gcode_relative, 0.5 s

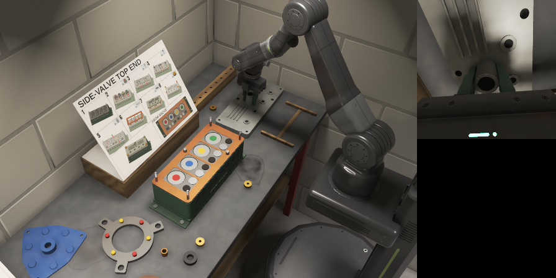R 571 -183 44, 0 0 -100, -100 9 0, 34. Base. Camera -27 995 1149, 39 -58 -71, -82 -57 0

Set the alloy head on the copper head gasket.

G91 G1 X-0.1 Y1.8 Z59.6 A0.0 B0.0 C0.0 S23.4
